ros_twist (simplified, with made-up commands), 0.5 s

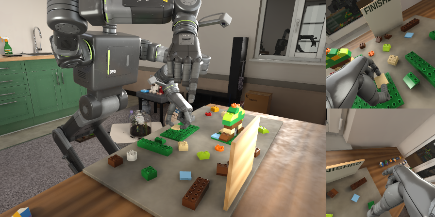R 631 -249 996, 0 0 -100, 55 -84 0, 72, tips 15 -12 123, 15 105 124, 6 44 75, -10 40 67, -22 39 59. L 477 -57 791, 1 -22 -97, -100 2 -1, 16, tips 21 -24 108, 17 -65 109, 6 -45 62, -10 -43 56, -22 -42 51. Base. Camera 880 -691 1117, -57 76 -31, 80 60 1

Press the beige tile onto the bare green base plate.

right_twist: {linear: {x: 0.000, y: 0.001, z: 0.000}, angular: {x: 0.00, y: 0.00, z: 0.00}}
right_gripper: {position: 0.072}
right_thumb: {thumb_x: 0.000, thumb_y: 0.000, thumb_z: 0.000}
right_index: {index_x: 0.000, index_y: 0.000, index_z: 0.000}
right_middle: {middle_x: 0.000, middle_y: 0.000, middle_z: 0.000}
right_ring: {ring_x: 0.000, ring_y: 0.000, ring_z: 0.000}
right_little: {little_x: 0.000, little_y: 0.000, little_z: 0.000}
left_twist: {linear: {x: -0.085, y: 0.089, z: -0.036}, angular: {x: -0.01, y: 0.01, z: 0.07}}
left_gripper: {position: 0.001}
left_thumb: {thumb_x: -0.001, thumb_y: 0.003, thumb_z: 0.001}
left_index: {index_x: 0.000, index_y: -0.004, index_z: 0.003}
left_middle: {middle_x: 0.000, middle_y: 0.000, middle_z: 0.000}
left_ring: {ring_x: 0.000, ring_y: 0.000, ring_z: 0.000}
left_little: {little_x: 0.000, little_y: 0.000, little_z: 0.000}
cmd_vel: {linear: {x: 0.000, y: 0.000}, angular: {z: 0.000}}
